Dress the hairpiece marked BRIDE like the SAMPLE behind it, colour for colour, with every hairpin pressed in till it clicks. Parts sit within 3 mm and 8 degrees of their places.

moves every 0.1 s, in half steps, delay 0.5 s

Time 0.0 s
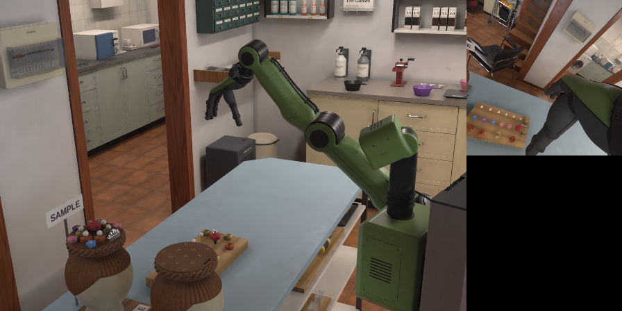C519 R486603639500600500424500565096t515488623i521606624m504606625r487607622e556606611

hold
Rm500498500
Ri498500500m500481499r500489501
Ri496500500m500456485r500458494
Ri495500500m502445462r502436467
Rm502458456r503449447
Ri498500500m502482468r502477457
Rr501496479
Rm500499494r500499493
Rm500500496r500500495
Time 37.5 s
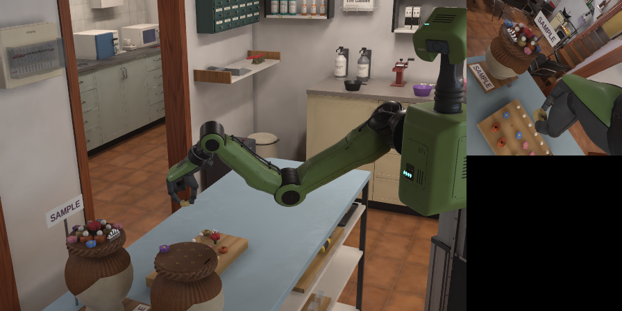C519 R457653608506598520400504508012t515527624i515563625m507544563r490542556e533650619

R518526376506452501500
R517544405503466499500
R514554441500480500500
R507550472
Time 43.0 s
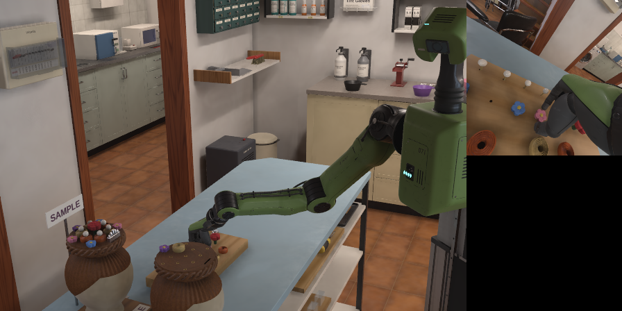C519 R464715644498600502425497566014t515525624i515565626m507544574r490540566e557666640

R500498500t502525491i505473488m500500497r500500497
R500484500500504500500t503527490i506471487m500500497
R501464498500508500500t503528489i506471487m500500497r500500497
R500446496500510500500t502528489m500500497r500500497
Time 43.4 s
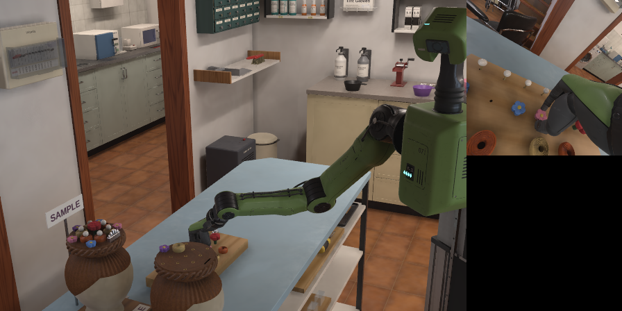C519 R464715644498600502425497566011t515527625i515563626m507544574r490540566e557666640

R500432493500512500500m500500497
R495414474m500500497r500500497
R489398452497500501500
R486396429496490500500m500500497r500501497
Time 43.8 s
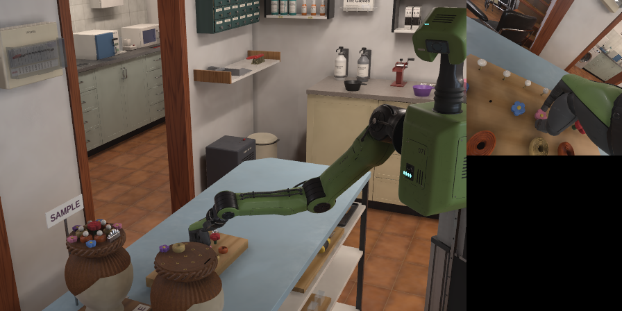C519 R464713644498600502427497568008t516529624i515561625m507544571r490540563e557665641

R486402415496480500500
R485410405497472498500m500500497r500501498
R482414401497466498500
R483420396496464500500
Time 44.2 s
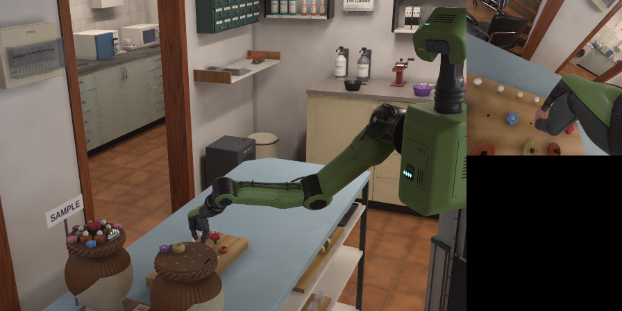C519 R463697640498600502431497572008t516529624i515561626m507544567r490540559e552662640

R483424392496460502500m499501499r500502499
R482426389498458503500
R482428389499456502500
R482434385501454503500
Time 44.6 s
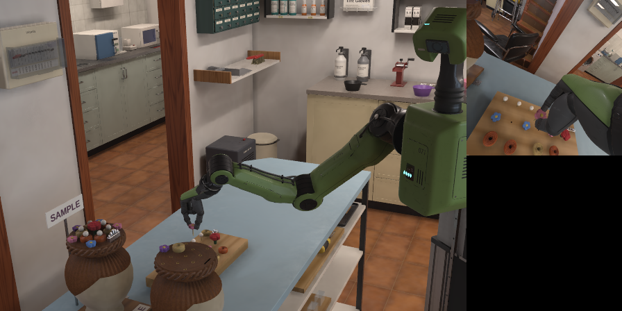C519 R460676622498600498420500560008t516529624i515561626m507544564r490541557e543659629

R482438382501452505500
R484444379501452505500
R486452375502454504500
R489464370503454502500
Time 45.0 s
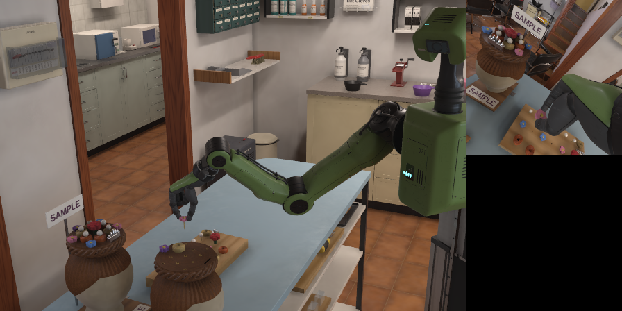C519 R456660599498600496406499534008t516530624i515561626m506545563r490543556e535654613

R492478369503456502500
R497504377503460502500
R501526393503466499500
R501540431503480499500
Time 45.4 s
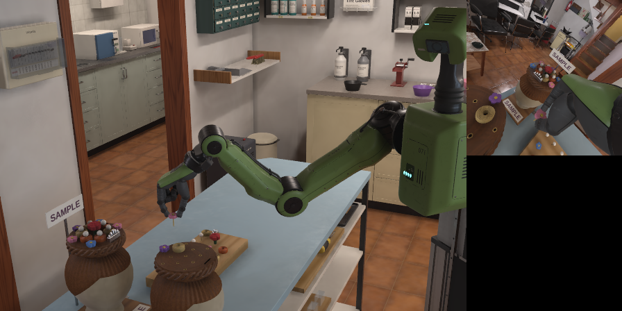C519 R453649578497600496400497504008t516530624i515561626m506545563r490543556e531648600

R501542470500492500500
R501530494
hold
hold
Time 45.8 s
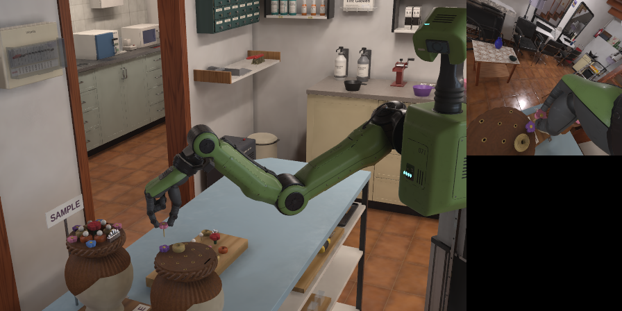C519 R451644551496600498404496471008t516530624i515561626m506545563r490543556e529640583

R501500498
R501502498
R501506494500498500500
R501510491
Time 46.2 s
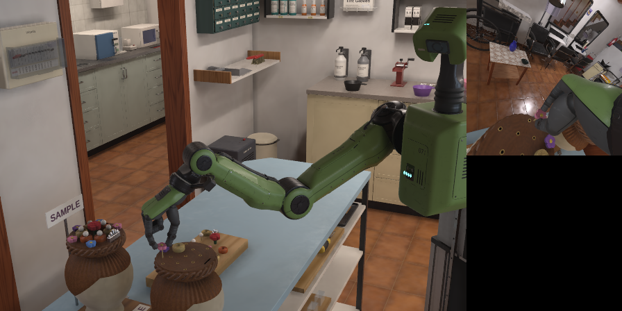C519 R451652542497600499407497462008t516530624i515561626m506545563r490543556e532641578

R501514491500498500500
R500516496
R500510500t501527490
hold
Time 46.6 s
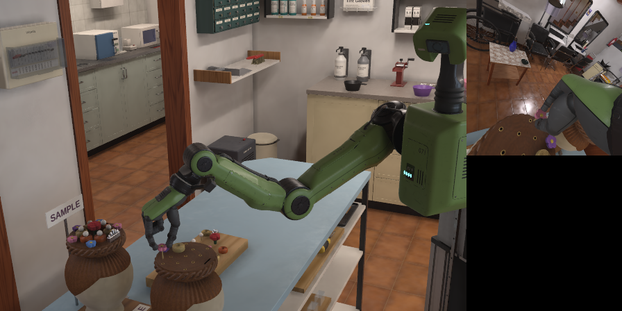C519 R451652541497600499407497462008t516530624i515561626m506545563r490543556e532641578

hold
hold
R500504500
R500508500
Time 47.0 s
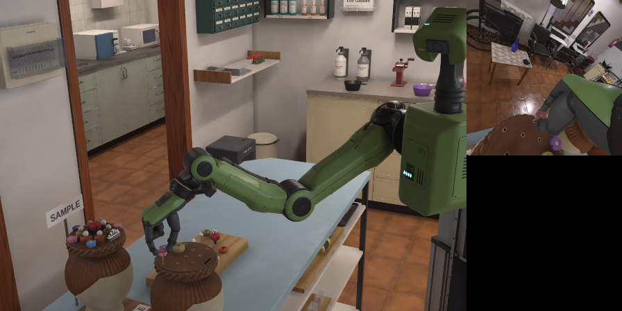C519 R451655540497600499408497461008t516530624i515561626m506545563r490543556e533642578

R500510500
R500512500
R500512500
R500514500
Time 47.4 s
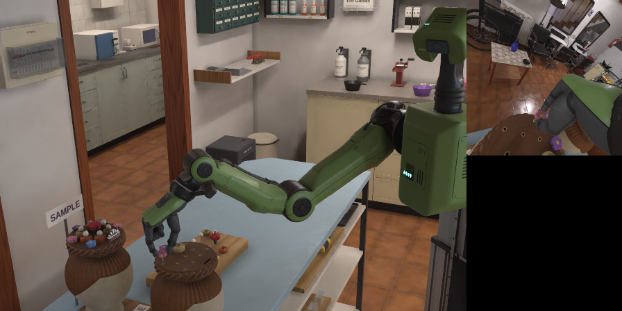C519 R451655540497600499408497461008t515529624i515561625m506545563r490543556e533642578

R500516500
R500516500
R500516500
R500520500
